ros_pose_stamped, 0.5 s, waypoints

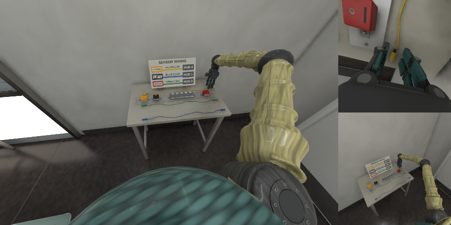R 789 -783 48, 0 1 -100, 95 -31 -1, 36. Base. Camera 122 -40 669, 61 -29 -74, -43 -90 0
pose: {position: {x: 0.7892, y: -0.7834, z: 0.0476}, orientation: {x: -0.810, y: -0.586, z: -0.002, w: 0.006}}
gripper: {position: 0.0358}
base: {forward: 0.0000, left: 0.0000, turn_left: 0.000}

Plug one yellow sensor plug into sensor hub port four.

pose: {position: {x: 0.7897, y: -0.7830, z: 0.0194}, orientation: {x: -0.810, y: -0.586, z: -0.003, w: 0.006}}
